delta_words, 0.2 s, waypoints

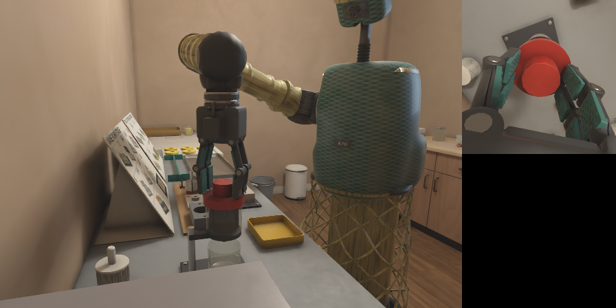R -17 172 535, 0 100 0, 94 0 -35, 58. Base. Camera 365, 0 21 98, 100 0 0

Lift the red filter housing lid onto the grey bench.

R right 1 up 1 tipnear 1 cw 49 B500500500
